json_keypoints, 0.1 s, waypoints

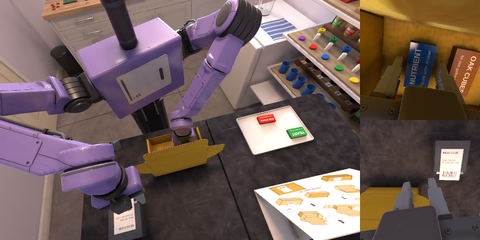R 472 -220 294, 17 -3 -98, -16 -99 0, 28. L 351 12 42, 16 -6 -98, -34 -94 0, 56. Base. Camera 591 -117 760, -46 23 -85, 55 83 -7
{"right": {"points": [451.8, -217.4, 412.6, 476.2, -197.0, 294.5, 468.3, -243.8, 294.3]}, "left": {"points": [331.1, 19.0, 160.5, 337.9, -23.9, 42.3, 363.4, 47.6, 42.2]}, "base": [0.0, 0.0, 0.000]}

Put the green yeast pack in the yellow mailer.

{"right": {"points": [449.9, -216.5, 412.4, 476.1, -196.7, 294.6, 468.2, -243.6, 294.5]}, "left": {"points": [325.4, 33.6, 224.6, 332.0, -9.4, 106.4, 357.1, 62.4, 106.2]}, "base": [0.8, 0.0, 0.000]}
